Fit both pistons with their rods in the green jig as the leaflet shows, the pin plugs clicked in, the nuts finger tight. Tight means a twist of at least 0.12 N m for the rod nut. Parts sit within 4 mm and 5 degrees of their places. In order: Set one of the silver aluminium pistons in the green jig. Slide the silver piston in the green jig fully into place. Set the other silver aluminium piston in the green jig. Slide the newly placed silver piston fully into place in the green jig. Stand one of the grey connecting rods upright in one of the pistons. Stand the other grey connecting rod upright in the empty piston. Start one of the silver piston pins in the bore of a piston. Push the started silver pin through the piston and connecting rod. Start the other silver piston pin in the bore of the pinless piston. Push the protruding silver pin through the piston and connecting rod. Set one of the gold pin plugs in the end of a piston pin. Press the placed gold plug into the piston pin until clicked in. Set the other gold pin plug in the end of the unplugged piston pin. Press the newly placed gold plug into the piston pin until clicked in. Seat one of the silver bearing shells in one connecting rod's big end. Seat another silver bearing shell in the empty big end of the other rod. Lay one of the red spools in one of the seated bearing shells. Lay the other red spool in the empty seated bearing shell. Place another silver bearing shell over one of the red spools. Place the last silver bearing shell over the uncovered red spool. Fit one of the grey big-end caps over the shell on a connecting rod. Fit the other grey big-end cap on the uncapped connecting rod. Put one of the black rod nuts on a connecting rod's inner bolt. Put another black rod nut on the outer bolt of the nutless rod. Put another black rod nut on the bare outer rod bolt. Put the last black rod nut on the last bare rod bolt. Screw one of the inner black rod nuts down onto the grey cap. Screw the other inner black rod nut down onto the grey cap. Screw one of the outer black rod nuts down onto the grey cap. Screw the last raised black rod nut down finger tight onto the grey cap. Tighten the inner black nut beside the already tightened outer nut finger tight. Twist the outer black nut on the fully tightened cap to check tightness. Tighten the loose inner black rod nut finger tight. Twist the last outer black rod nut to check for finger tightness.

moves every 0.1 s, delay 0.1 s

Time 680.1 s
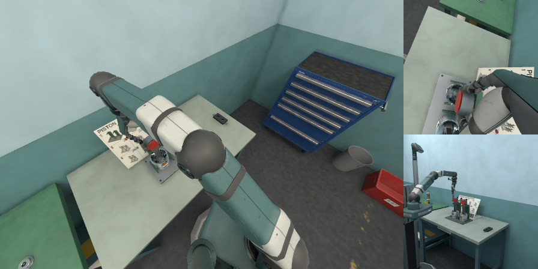C555 R438618338553580528429560463096t515488623i524606624m507607625e499561282 E526555

R489500513500439500500
R486500509500439500500
R485500506500439500500
R484500502500438500500
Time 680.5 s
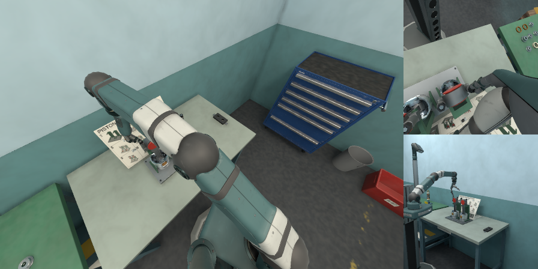C555 R432618343520580557473560425096t515488623i524606624m507607625e498564282 E526555

R483500500500438500500
R484502496500439500500
R486505494500443500500
R491507494500463500500
